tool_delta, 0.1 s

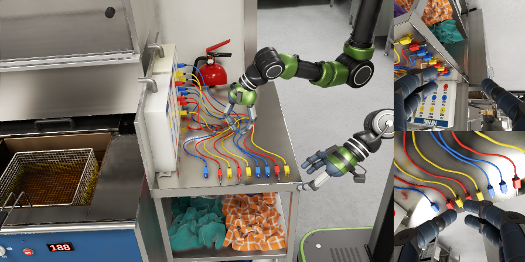R 69 749 992, -15 95 -27, 93 5 -36, 9, tips 0 -12 142, 12 14 145, -12 14 145. L 227 737 742, -62 73 30, -44 0 -90, 60, tips 0 39 145, 12 -38 147, -12 -38 147. Base. Camera 878, -5 60 80, 100 9 0

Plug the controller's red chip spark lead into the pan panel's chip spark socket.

R443471551486514471508t500493503i500504502m500504502 L500500500500500500501t500501500i500500500m500499500
